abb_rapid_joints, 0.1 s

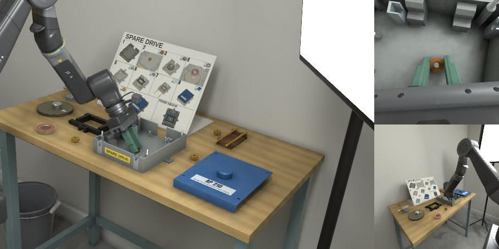R joints 8 49 96 -58 35 -64, 581 -222 22, 13 -52 -85, -97 -25 0, 24. Torso joints 467. Base. Camera -500 -1038 716, 79 46 -41, 54 -84 9
MoveAbsJ [8.4,49.2,96.4,-58.1,35.3,-63.6], vmax, fine, tool0;
g_MoveTo 24.3;
Set_torso [467.0];
Set_base [0.0,0.0,0.0];

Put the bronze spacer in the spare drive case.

MoveAbsJ [8.3,49.4,96.2,-57.7,35.6,-63.5], vmax, fine, tool0;
g_MoveTo 36.3;
